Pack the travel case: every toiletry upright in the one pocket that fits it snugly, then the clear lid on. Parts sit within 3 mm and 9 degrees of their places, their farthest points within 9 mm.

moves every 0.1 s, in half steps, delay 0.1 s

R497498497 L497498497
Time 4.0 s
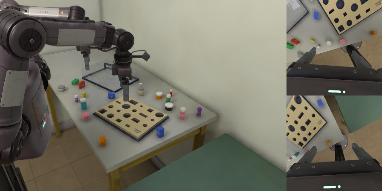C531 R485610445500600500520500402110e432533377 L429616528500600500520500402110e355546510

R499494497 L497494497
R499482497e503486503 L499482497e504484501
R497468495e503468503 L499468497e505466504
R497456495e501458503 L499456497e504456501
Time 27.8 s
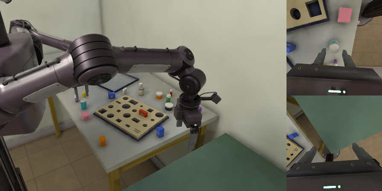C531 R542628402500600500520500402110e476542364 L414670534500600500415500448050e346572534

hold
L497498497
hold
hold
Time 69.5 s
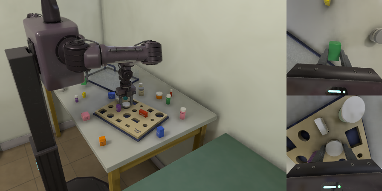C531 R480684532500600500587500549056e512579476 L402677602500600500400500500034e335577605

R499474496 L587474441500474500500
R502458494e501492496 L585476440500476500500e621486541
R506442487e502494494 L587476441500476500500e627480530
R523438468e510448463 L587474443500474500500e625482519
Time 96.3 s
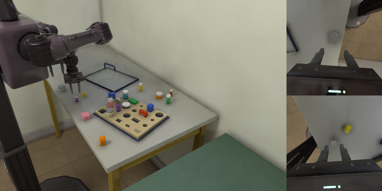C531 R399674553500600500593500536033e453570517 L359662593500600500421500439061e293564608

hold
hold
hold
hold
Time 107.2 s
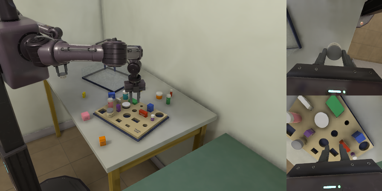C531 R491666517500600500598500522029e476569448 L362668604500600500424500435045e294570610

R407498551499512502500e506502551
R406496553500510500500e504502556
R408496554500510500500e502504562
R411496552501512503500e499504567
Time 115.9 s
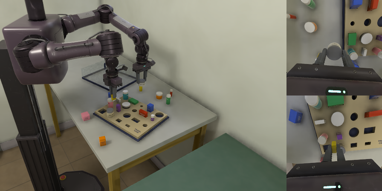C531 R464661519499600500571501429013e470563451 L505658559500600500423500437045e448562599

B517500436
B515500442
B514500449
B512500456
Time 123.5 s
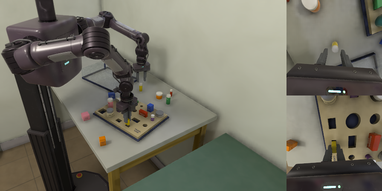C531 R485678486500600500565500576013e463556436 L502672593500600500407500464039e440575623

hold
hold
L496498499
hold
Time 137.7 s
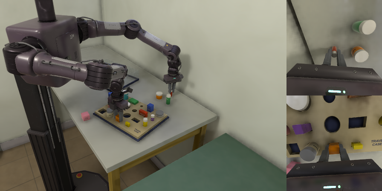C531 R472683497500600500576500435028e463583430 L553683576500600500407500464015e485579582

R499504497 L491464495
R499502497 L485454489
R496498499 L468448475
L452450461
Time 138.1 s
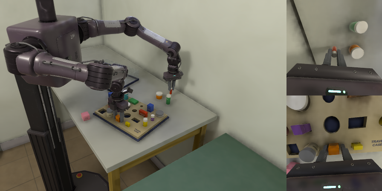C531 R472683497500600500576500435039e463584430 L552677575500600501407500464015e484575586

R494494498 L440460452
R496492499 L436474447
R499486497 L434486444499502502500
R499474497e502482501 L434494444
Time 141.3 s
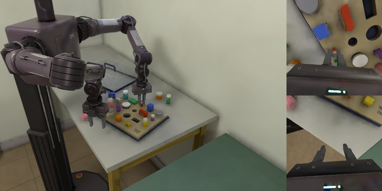C531 R450668463500600500598500478053e449565397 L503680534500600500406500466015e479576594

L498508499500500500511
L498506499
L498504499
L498502499
hold
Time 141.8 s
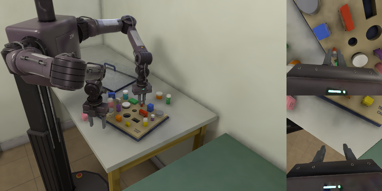C531 R450668463500600500598500478053e449565397 L503681534500600500406500466019e479576594

L498498499
L496494499
L496492499
L496482499e502486501
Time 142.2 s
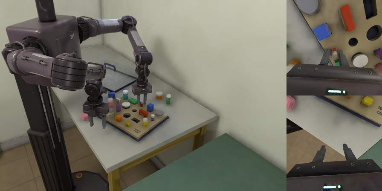C531 R451668463500600500597500478053e449565397 L503681534500600500406500466026e479576594

L500468500
L513450506500502500500
L531440515500504500516
L559452526500506500500
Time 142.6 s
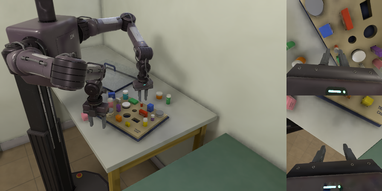C531 R450668463500600500598500478053e449565397 L506672535500600500405500467026e478572595

L583472536500508500500
L596488541500510500500
R498500499 L598496541500510500500e521492469
L594500540501508498500e527494458
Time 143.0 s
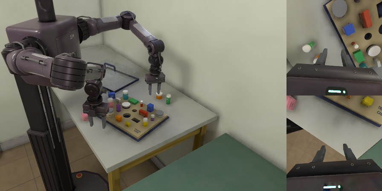C531 R450668463500600500598500478053e449565397 L525667543500600500404500473042e478569595

L587500537501508498500
L570506532501508498500
L555510525501506498500
L533514515
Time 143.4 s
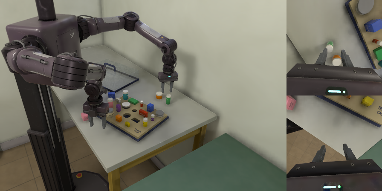C531 R450668463500600500598500478053e450565398 L543668551500600500402500479042e483569587

L513516506
L500510500
hold
hold
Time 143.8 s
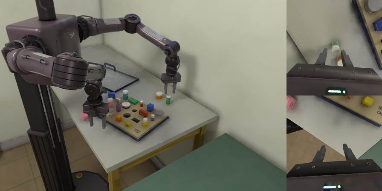C531 R450668463500600500598500478053e450565398 L547671553500600500402500480042e485571583

hold
L494508498
L492520499
L492530499
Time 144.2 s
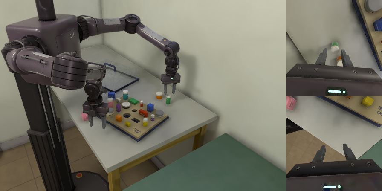C531 R450668463500600500598500478053e450565398 L546673552500600500402500480042e485572583

L494536500502500501480
L494528498
L496514499
L496504499
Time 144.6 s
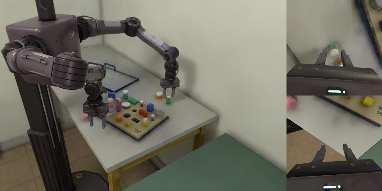C531 R450668463500600500598500478053e450565398 L546680552500600500402500480042e486575581

hold
L496498499
hold
hold
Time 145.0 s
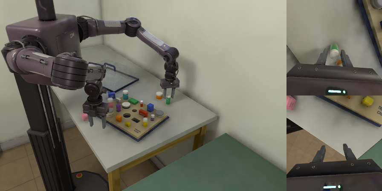C531 R450668463500600500598500478053e450565398 L546680553500600500402500480032e486576581

hold
hold
L496484499
L493468496
L482450490
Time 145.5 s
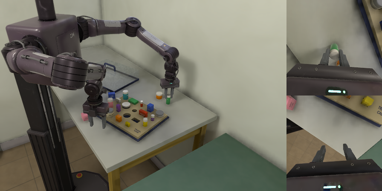C531 R450668463500600500598500478053e450565398 L546679552500600500402500480026e486575582

L466436482500498500500
L443436470500496500500
L425444458500494500500
L415458451500494500500
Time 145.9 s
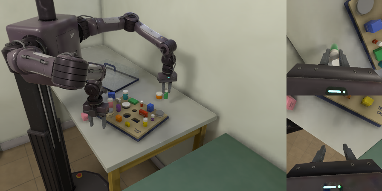C531 R450668463500600500598500478053e450565398 L539667549500600500402501478026e482569589

L412472447499494502500e489486513
L408480446499494502500e495482503
L406486445499494502500e498488499
L406494445499494502500e504498495
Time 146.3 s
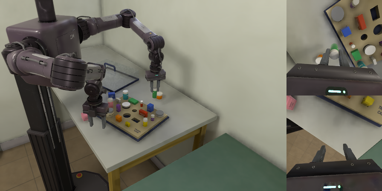C531 R450668463500600500597500478053e449566397 L520660538501600500403501474026e479566594

L408502448500492500500e508504488
L413516450500494500500
L424532456499494502500
L447544470
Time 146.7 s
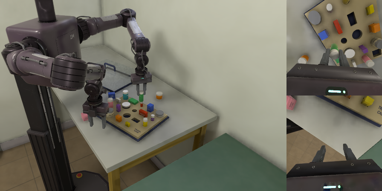C531 R450668463500600500598500478053e449566397 L500661526501600500405501469026e480566592

L470548484
L485540493
L496526499
L497510501
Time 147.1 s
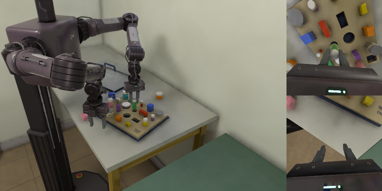C531 R450668463500600500598500478053e449566397 L492671522500600500406500467026e482572588

L497502501
hold
hold
hold
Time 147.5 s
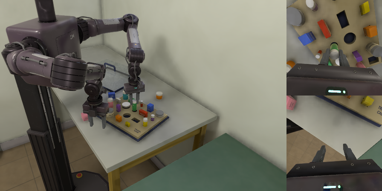C531 R450668463500600500598500478053e449566397 L492672522500600500406500467026e483572588

hold
hold
hold
L498498499
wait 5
L498502499
L499506497
L499510497
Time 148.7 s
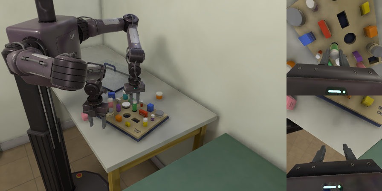C531 R450668463500600500598500478053e449566397 L493673522500600500405500467026e483573588

L498512499
L498514499
L498518499
L497520501501500498500e508502490
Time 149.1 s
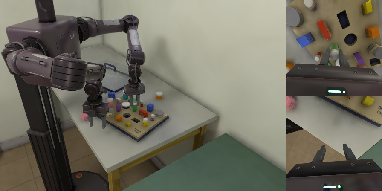C531 R450668463500600500598500478053e449566397 L493675522500600500405500467026e483574587

L497516501e504502493
L498510499
hold
hold
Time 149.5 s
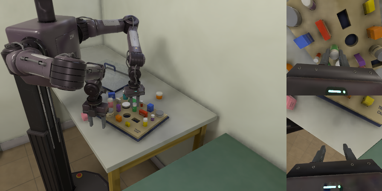C531 R450668463500600500598500478053e449566397 L493677522500600500405500467026e484574586

L498508499500500500511
L498506499
L497504501
hold
L498502499
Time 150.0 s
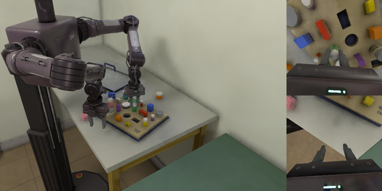C531 R450668463500600500598500478053e449566397 L493677522500600500405500467027e483574586

L498498499
hold
L496494501
L496484501
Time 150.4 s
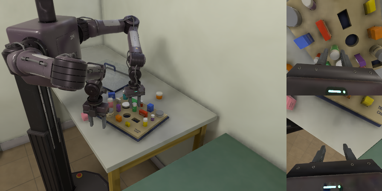C531 R450668463500600500597500478053e449566397 L493678522500600500405500467037e483574586

L498472499
L506456506
L516446520500498500520
L535464547
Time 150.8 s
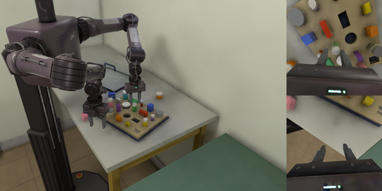C531 R450668463500600500598500478053e449566397 L494670523500600500406500467037e482572588

L553488568e475486538
L562504580500498500500e473494535
L564510580e478502528
L562508578
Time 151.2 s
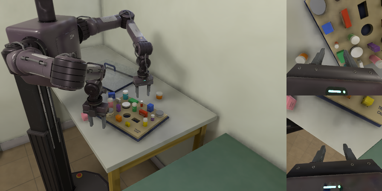C531 R450668463500600500598500478053e449566397 L506668538500600500406500466057e476569597

L563506576501498498500
L561510577
L561508575501498498500
L560508573
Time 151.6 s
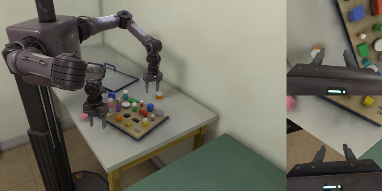C531 R450668463500600500598500478053e449565397 L521670556500600500406500465057e472570602

L556510567e510500489
L542518552502498501500e516502484
L527524532e518510485
L510524514e514512484
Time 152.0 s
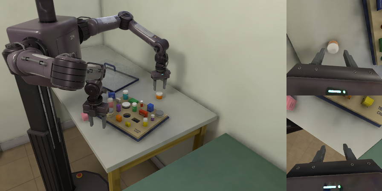C531 R450668463500600500598500478053e449566397 L533674569500600500407500464057e473571601

L499520502501500498500e510506491
L496510499e506506496
L496502499
hold
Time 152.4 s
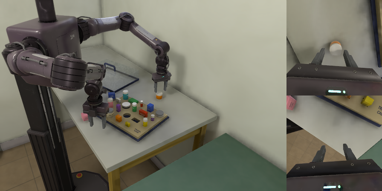C531 R450668463500600500597500478053e449566397 L534678570500600500407500464057e475572600

hold
L494506498
L491516497
L490526499
